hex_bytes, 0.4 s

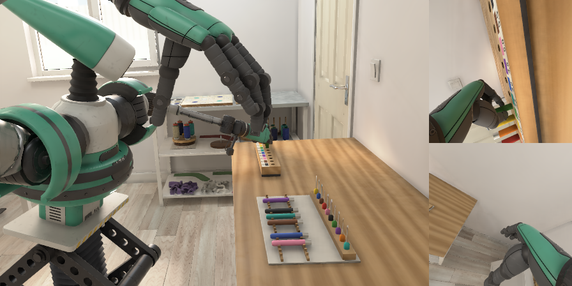R -13 88 410, 0 100 0, 97 0 -26, 96, tips 15 -12 123, 21 106 124, 4 106 125, -13 107 122, -28 104 102. L 198 454 1537, 39 49 78, -89 0 45, 3, tips 15 -34 125, 16 -59 126, 6 -45 63, -10 -43 56, -22 -42 51. Base. Camera 522, -1 28 96, 100 5 0

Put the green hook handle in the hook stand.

800800800800800800000800800800800800800800800800800800800800800800800800800800800800EB37F785980A7F37AA80C800800800800800800800800800800800800
